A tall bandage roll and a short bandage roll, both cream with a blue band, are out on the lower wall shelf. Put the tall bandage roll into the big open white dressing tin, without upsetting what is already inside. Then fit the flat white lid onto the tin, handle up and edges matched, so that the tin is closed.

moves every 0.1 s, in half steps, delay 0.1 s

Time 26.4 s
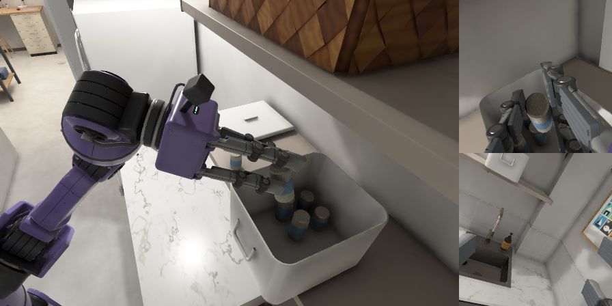C540 R375614220597508523524472407128e323683167 L521561316594535495495499400027e425601363

L498498504
hold
L506500501
L533506499498500501500
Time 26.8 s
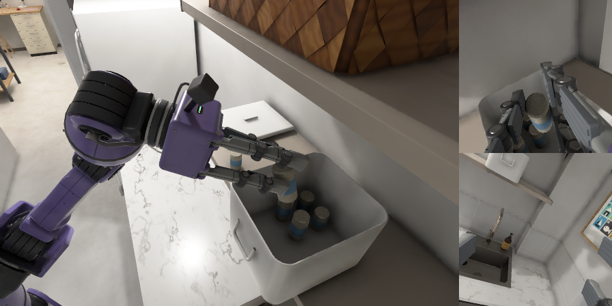C540 R374614220597508523524472407128e323683168 L522561316594534495495498400027e425601363

L561512497495500503500
L575522497495500503500
L575530497495502503500
L563536500
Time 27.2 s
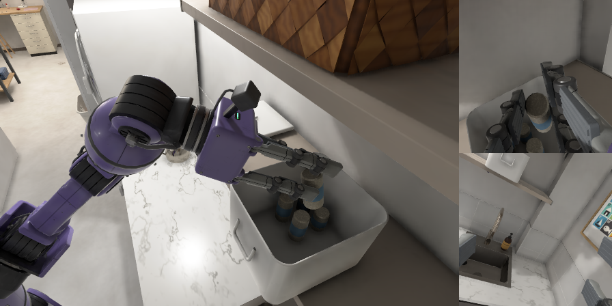C540 R374614220597508523524472407128e323683168 L535565315593537493495495400027e428602353

L550538502498504501500
L543542507499506503500
L541548506499506506500
L535556505501506509500
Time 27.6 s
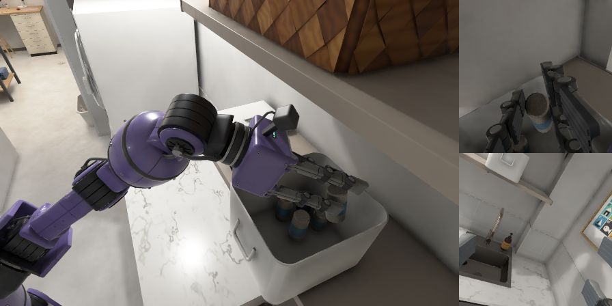C540 R374614220597508523524472407128e323683167 L546574316591539490491493401027e431606346

L527560503502506511500
L514554503502504513500
L503546501502502513500
L495540496502502513500
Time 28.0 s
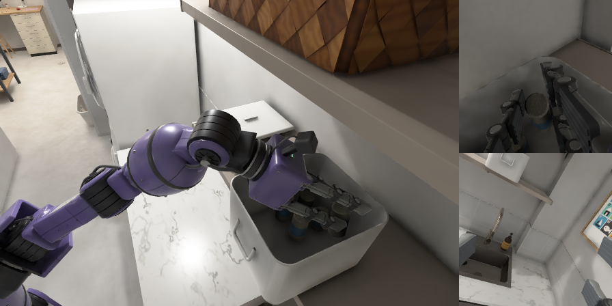C540 R374614220597508523524472407128e323683167 L551586317587547487488494401027e434610344

L495540496502502513500
L494536495502500513500
L493532497502500513500
L491524497501500512500
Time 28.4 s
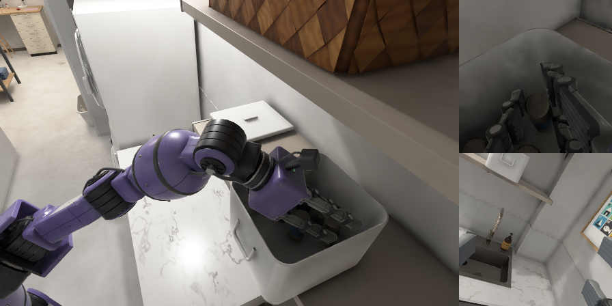C540 R374614220597508523524472407128e323683167 L550595316582556487488494401027e436612344

L491518497501500509500
L494510499502502506500
hold
hold
